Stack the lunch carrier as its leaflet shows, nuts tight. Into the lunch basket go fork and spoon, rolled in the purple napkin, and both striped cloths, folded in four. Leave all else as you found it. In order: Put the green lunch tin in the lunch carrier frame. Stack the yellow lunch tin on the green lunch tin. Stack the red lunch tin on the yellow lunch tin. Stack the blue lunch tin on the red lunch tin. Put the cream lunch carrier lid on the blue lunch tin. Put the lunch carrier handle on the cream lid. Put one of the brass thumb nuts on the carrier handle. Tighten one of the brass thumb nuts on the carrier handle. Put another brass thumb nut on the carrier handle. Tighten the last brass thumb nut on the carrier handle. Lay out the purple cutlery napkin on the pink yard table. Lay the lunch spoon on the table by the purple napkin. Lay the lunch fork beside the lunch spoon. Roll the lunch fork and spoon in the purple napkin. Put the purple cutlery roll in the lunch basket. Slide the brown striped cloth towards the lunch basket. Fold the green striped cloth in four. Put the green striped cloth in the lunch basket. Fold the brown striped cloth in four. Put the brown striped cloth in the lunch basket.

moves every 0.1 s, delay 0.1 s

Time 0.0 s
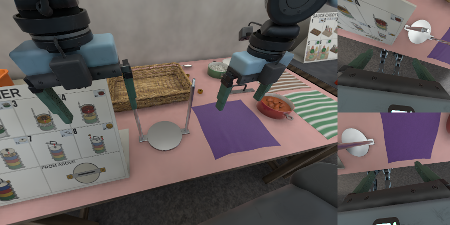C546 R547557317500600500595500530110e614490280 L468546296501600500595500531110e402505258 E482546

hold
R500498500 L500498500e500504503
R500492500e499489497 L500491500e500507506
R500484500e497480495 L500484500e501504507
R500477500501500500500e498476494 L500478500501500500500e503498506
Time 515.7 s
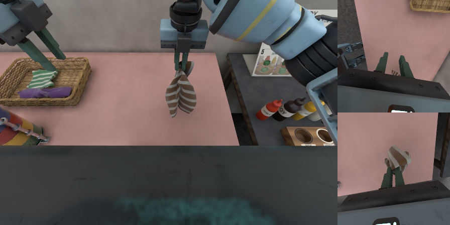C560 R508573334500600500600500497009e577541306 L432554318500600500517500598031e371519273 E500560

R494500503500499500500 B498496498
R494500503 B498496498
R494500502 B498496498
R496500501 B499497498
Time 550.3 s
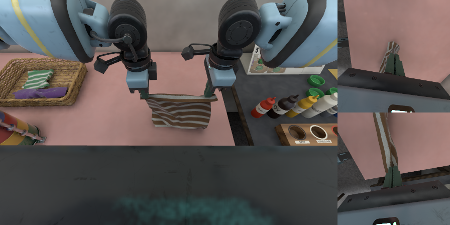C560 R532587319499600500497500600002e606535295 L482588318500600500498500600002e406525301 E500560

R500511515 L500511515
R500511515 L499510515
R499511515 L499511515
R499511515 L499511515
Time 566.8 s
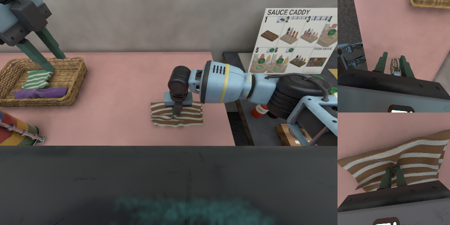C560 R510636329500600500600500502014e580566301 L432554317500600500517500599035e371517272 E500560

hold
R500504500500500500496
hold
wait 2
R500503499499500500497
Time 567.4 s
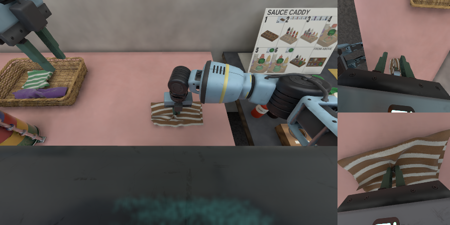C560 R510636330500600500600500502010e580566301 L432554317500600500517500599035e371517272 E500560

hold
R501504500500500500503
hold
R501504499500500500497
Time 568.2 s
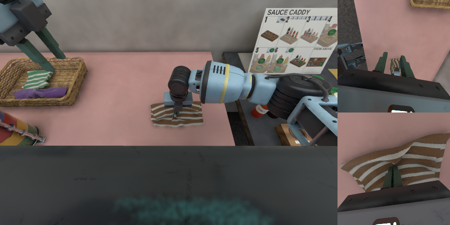C560 R510636329500600500600500502003e580566301 L432554317500600500517500599035e371517272 E500560

hold
hold
R501504500499500500504
hold
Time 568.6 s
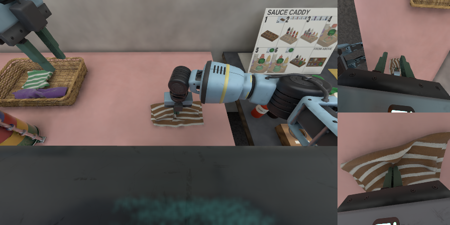C560 R510636329500600500600500502002e580566301 L432554317500600500517500599035e371517272 E500560

hold
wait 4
R501504500500500499510
R501504500500500499505
R501503500500500500509
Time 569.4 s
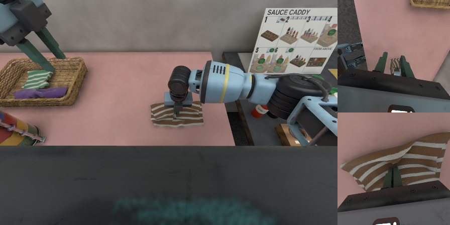C560 R509636330500600500600500502009e580566301 L432554317500600500517500599035e371517272 E500560

hold
hold
hold
R501503499500500500506
hold
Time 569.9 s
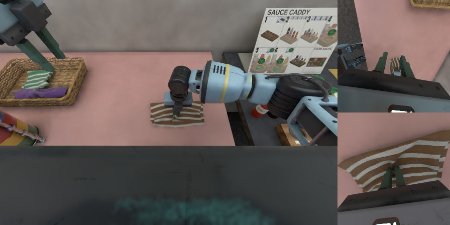C560 R510636329500600500600500502011e580566301 L432554317500600500517500599035e371517272 E500560

L500500500
hold
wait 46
R501504500500500499505
hold
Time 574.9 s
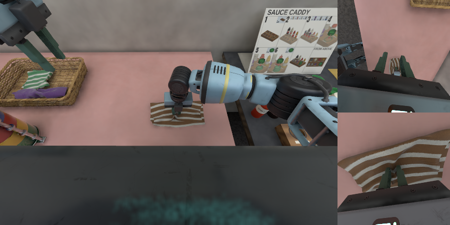C560 R509636329500600500600500502017e580566301 L432554317500600500517500599035e371517272 E500560

R502503500
hold
R502503500499500500506
hold
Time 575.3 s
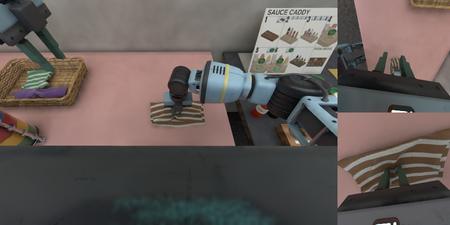C560 R509636329500600500600500502027e580566301 L432554317500600500517500599035e371517272 E500560

hold
hold
R501503499500500500506
hold
hold
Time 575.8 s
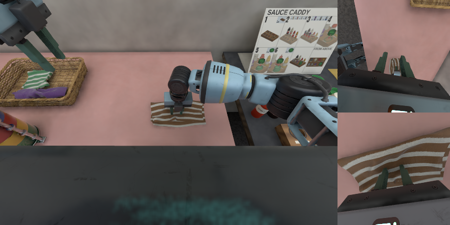C560 R509636329500600500600500502033e580566301 L432554317500600500517500599035e371517272 E500560

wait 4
R502504498
R502503496
R502503495
R502503495
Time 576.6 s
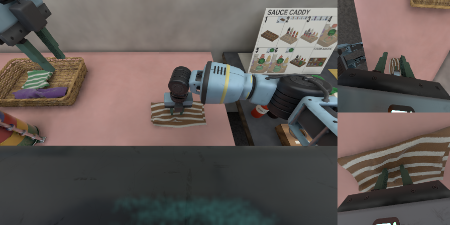C560 R510636329500600500600500502033e580566301 L432554317500600500517500599035e371517272 E500560

R502503495
R502503496
hold
hold
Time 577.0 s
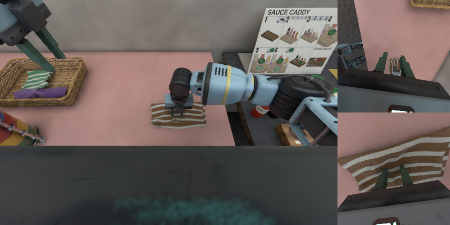C560 R510636327500600500600500502033e581566300 L432554317500600500517500599035e371517272 E500560

hold
R501501499
R501499499
R500497499
R500495499500501500509
R502496498
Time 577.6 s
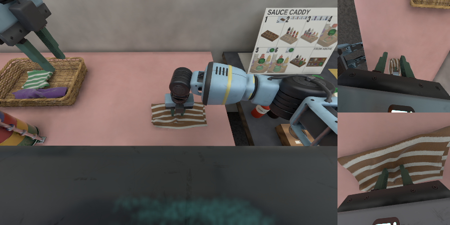C560 R510635327500600500600500502034e582566300 L432553317500600500517500599035e371517272 E500560

R504498497
R504500497
R503502498
R502504498
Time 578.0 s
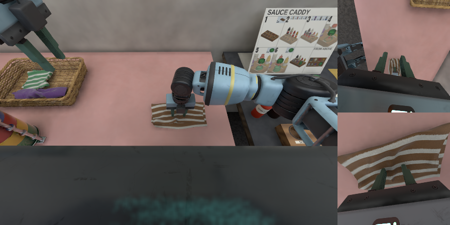C560 R512634326500600500600500502042e583566300 L432553317500600500517500599035e371517272 E500560

R501504499
R500504500
R500504500
hold
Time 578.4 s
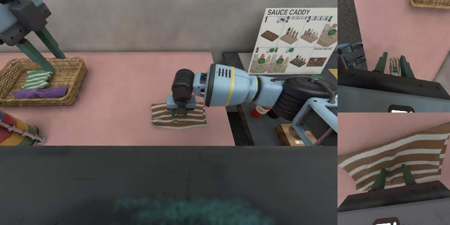C560 R512636325500600500600500502042e584567300 L432553317500600500517500599035e371517272 E500560

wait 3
R499503500
hold
hold
R500503499
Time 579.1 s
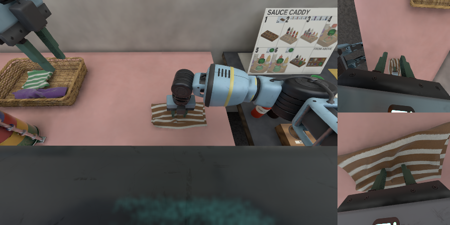C560 R512636326500600500600500502042e583567300 L432554317500600500517500599035e371517272 E500560

R500503499500500500495
hold
hold
hold
R500504500499500500496
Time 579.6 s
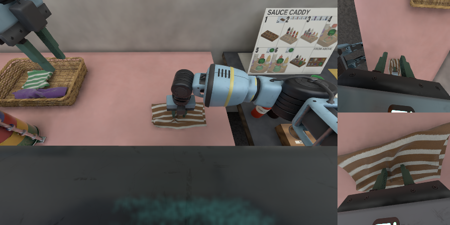C560 R512636326501600501600499502037e583567300 L432554317500600500517500599035e371517272 E500560

hold
R500503499500500500496
hold
R501503500500500501496
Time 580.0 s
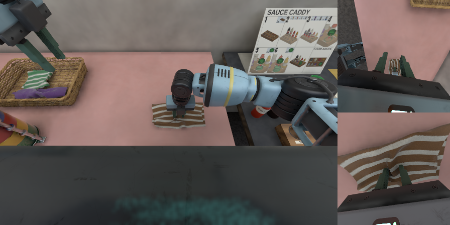C560 R512636326501600500600499502030e583567300 L432554317500600500517500599035e371517272 E500560

hold
R501504500500500500496
hold
R500503499499500500496
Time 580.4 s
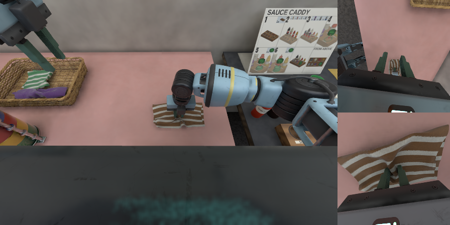C560 R512636326500600501600500502022e584567300 L432553317500600500517500599035e371517272 E500560

hold
R500503500500500500496
hold
R500504499500500500496
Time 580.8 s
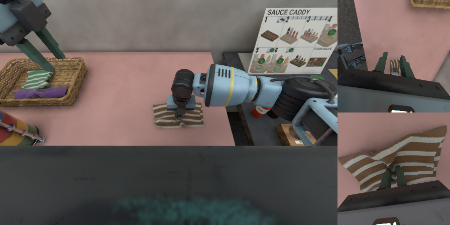C560 R512636326500600500600500502015e584567300 L432554317500600500517500599035e371517272 E500560

hold
R500503499499500500497
hold
R500503500500500500497
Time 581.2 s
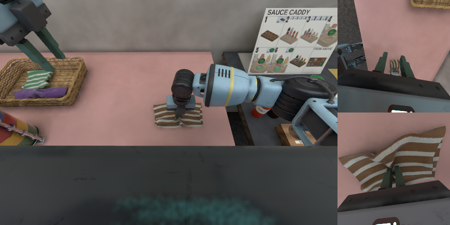C560 R512636326500600500600500502010e583567300 L432554317500600500517500599035e371517272 E500560

hold
hold
hold
R500504499500500500497
hold
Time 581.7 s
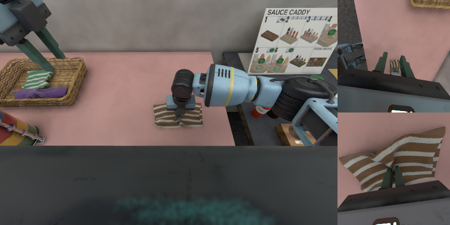C560 R512636326500600500600500502004e583567300 L432554317500600500517500599035e371517272 E500560

R500503499499500500497
hold
hold
R500504499500500500504
hold
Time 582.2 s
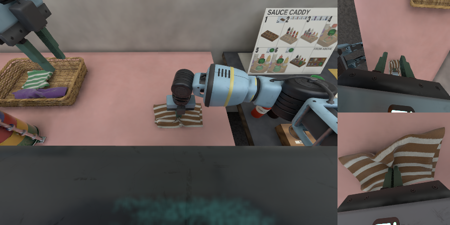C560 R512636326500600500600500502003e583567300 L432554317500600500517500599035e371517272 E500560

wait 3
R500501499
R500498499
R500494500
R500490500
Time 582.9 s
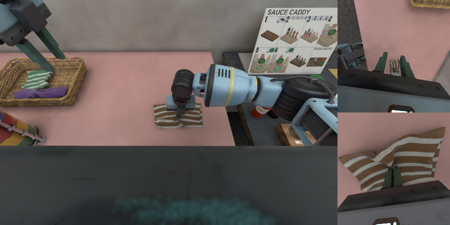C560 R512636325500600500600500502003e584567300 L432554317500600500517500599035e371517272 E500560

R501487500
R501487500
R500487500
R500487500
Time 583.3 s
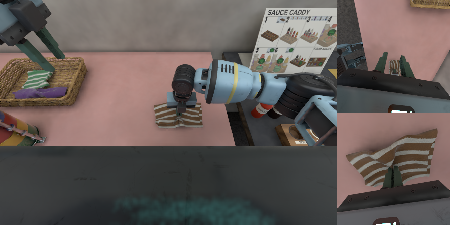C560 R512631325500600500600500502003e585565300 L432553317500600500517500599035e371517272 E500560

R500487500
R500487500
R500487500
R500487500
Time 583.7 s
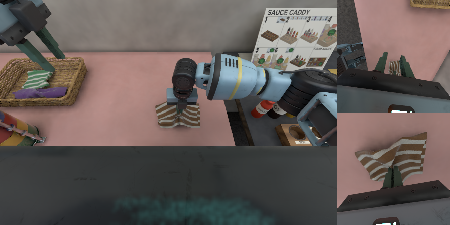C560 R512625325500600500600500502003e585562301 L432553317500600500517500599035e371517272 E500560

R500488500
R500490500e501492501
R500493500
R500495500
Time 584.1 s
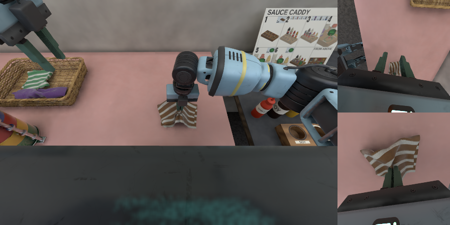C560 R512620325500600500600500502003e585559302 L432554317500600500517500599035e371517272 E500560

hold
hold
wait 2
R500500500
R500497500
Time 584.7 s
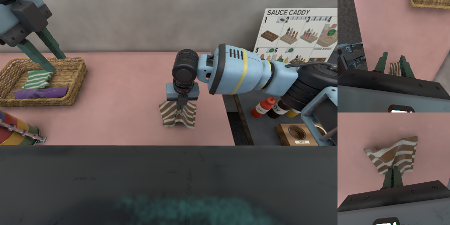C560 R512619326500600500600500502003e585559302 L432554318500600500517500599035e371517272 E500560

R500493500
R500488500
R500485500
R501483501
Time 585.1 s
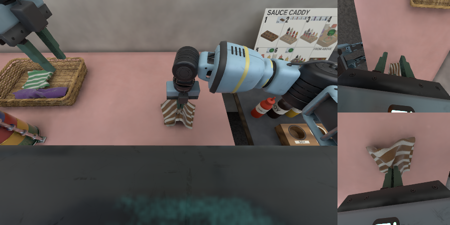C560 R512616325500600500600500502003e586557302 L432554318500600500517500599035e371517272 E500560

R501482501
R502483501
R504484501
R506485501
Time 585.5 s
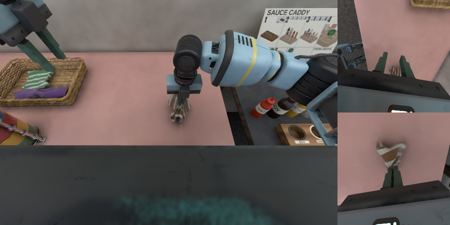C560 R513608326500600500600500501003e586554303 L432554318500600500517500599035e371517272 E500560

R508487502500501500500
R510489503500503500500
R513490505500504500500
R514492505500504500500e511492497
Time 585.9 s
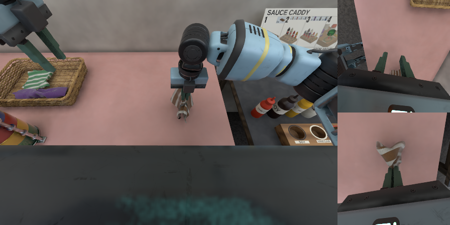C560 R516602327500600500600500499003e589551302 L432554318500600500517500599035e371517272 E500560

R516494505500504500500
R516494505500505500500
R517494506500505500500
R517493506500504500500
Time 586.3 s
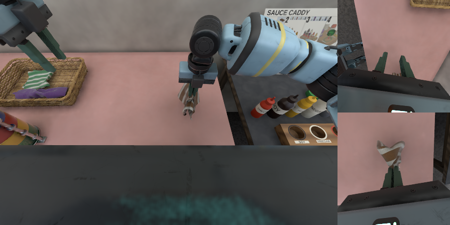C560 R523599329500600500600500493003e595549301 L432554318500600500517500599035e371517272 E500560

R517493506500504500500
R517494505500504499500
R517494505500504499500
R517494506500504500500
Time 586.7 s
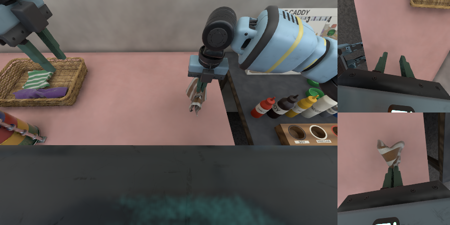C560 R530596332500600500599500486003e600547298 L432554318500600500517500599035e371517272 E500560

R517494506500505500500
R517494505500505500500
R516494505500504500500
R517494506500504500500
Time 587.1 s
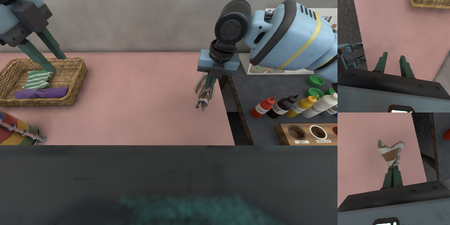C560 R538593334500600500598500480003e605546296 L432554318500600500517500599035e371517272 E500560

R517494506500504500500
R517494506500504500500
R517494506500504500500e509493495
R517493506500505500500
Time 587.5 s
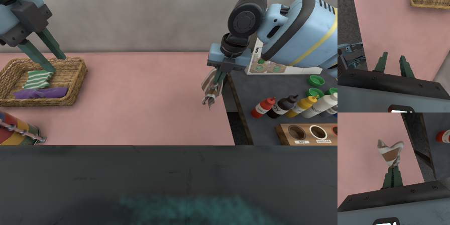C560 R545591336500600500597500474003e609545293 L432554318500600500517500599035e371517272 E500560

R516494505500505500500
R517494505500504500500
R517494506500504500500
R517493506500504500500
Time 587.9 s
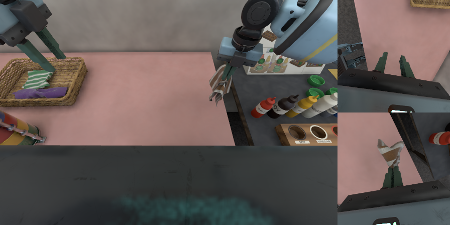C560 R553588339500600500595500468003e613543291 L432554317500600500517500599035e371517272 E500560

R517493506500504500500
R516494505500505500500
R516494505500505499500
R515495505500504499500
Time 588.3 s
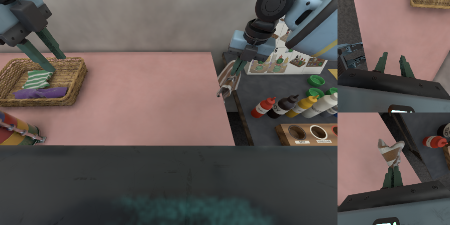C560 R560585341500600500592500461003e616541288 L432554318500600500517500599035e371517272 E500560

R512496504500503500500
R509497503
R507497502500501500500
R504499501500501500500
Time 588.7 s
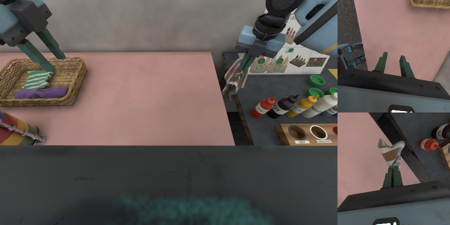C560 R566583343500600500590500457003e618541287 L432554317500600500517500599035e371517272 E500560

R501500501
hold
hold
hold
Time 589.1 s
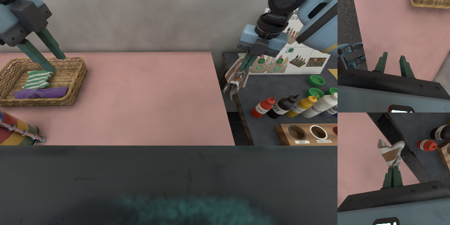C560 R567583343500600500590500457003e618541287 L432554317500600500517500599035e371517272 E500560

hold
hold
hold
hold
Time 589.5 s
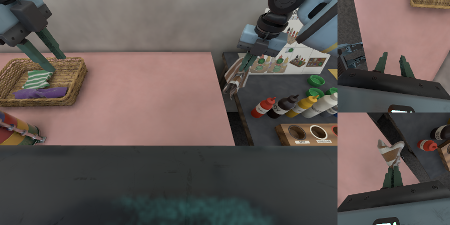C560 R567583343500600500590500457003e618541287 L432554317500600500517500599035e371517272 E500560

hold
hold
hold
hold
